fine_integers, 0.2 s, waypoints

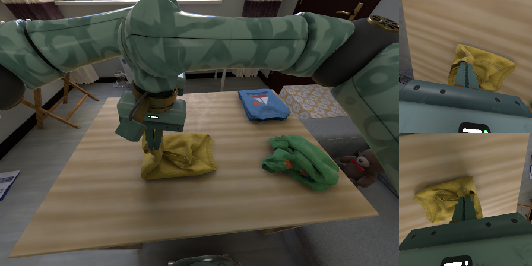R 429 82 155, 0 26 -97, 0 97 26, 4. L 556 80 155, 1 26 -97, 1 -97 -26, 4. Base. Head -6 49. Camera 229 -8 409, 66 -6 -75, -10 -100 0
42913,8162,15450,-9,-31094,-4125,367,55647,7963,15450,-28774,-115,-151,362,0,0,0,-985,8513

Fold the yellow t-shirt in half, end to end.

43017,9856,15437,-3,-31094,-4170,620,55768,9639,15405,-28750,-117,-119,508,-21,-1397,-3,-989,8513
